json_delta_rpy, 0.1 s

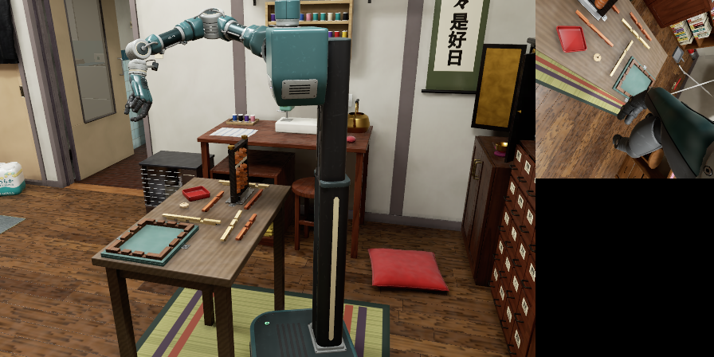R 585 -195 1114, 61 -1 -80, -67 53 -52, 25, tips 15 27 125, 24 66 126, 6 66 125, -10 40 66, -22 39 60. Base. Camera 232 1372 1440, -7 -93 -35, -100 9 -2

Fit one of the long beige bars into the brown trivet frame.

{"arm": {"position": {"x": 7.9, "y": 7.3, "z": -15.1}, "rotation": {"roll": 6.2, "pitch": 0.5, "yaw": -6.2}, "grip": 0.22, "thumb": {"thumb_x": 0.0, "thumb_y": 2.6, "thumb_z": -0.5}, "index": {"index_x": -0.5, "index_y": -1.7, "index_z": -0.5}, "middle": {"middle_x": 0.0, "middle_y": -1.1, "middle_z": -0.5}, "little": {"little_x": 0.2, "little_y": -0.7, "little_z": -1.3}}}
